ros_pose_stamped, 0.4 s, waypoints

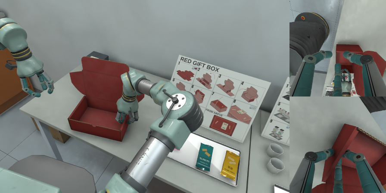R 529 -116 60, 0 13 -99, 0 99 13, 10, tips 0 -19 146, 8 6 145, -7 6 146. L 443 197 216, 0 -21 -98, 82 56 -12, 34, tips 0 25 147, 22 -12 147, -22 -13 147. Base. Camera -18 -334 746, 72 17 -67, 29 -96 6
right_pose: {position: {x: 0.5290, y: -0.1163, z: 0.0599}, orientation: {x: 0.002, y: -0.998, z: -0.067, w: 0.001}}
right_gripper: {position: 0.0100}
right_thumb: {thumb_x: 0.0000, thumb_y: -0.0193, thumb_z: 0.1462}
right_index: {index_x: 0.0084, index_y: 0.0058, index_z: 0.1454}
right_middle: {middle_x: -0.0071, middle_y: 0.0062, middle_z: 0.1460}
left_pose: {position: {x: 0.4429, y: 0.1975, z: 0.2161}, orientation: {x: 0.458, y: 0.883, z: -0.092, w: 0.050}}
left_gripper: {position: 0.0343}
left_thumb: {thumb_x: 0.0000, thumb_y: 0.0249, thumb_z: 0.1470}
left_index: {index_x: 0.0217, index_y: -0.0124, index_z: 0.1466}
left_middle: {middle_x: -0.0220, middle_y: -0.0126, middle_z: 0.1470}
base: {forward: 0.0000, left: 0.0000, turn_left: 0.000}

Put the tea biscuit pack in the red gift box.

right_pose: {position: {x: 0.5285, y: -0.1144, z: 0.0639}, orientation: {x: 0.004, y: -0.998, z: -0.070, w: 0.002}}
right_gripper: {position: 0.0315}
right_thumb: {thumb_x: 0.0000, thumb_y: -0.0245, thumb_z: 0.1472}
right_index: {index_x: 0.0194, index_y: 0.0115, index_z: 0.1466}
right_middle: {middle_x: -0.0201, middle_y: 0.0122, middle_z: 0.1460}
left_pose: {position: {x: 0.4429, y: 0.1975, z: 0.2161}, orientation: {x: 0.453, y: 0.885, z: -0.092, w: 0.047}}
left_gripper: {position: 0.0344}
left_thumb: {thumb_x: 0.0000, thumb_y: 0.0252, thumb_z: 0.1471}
left_index: {index_x: 0.0218, index_y: -0.0124, index_z: 0.1466}
left_middle: {middle_x: -0.0221, middle_y: -0.0126, middle_z: 0.1469}
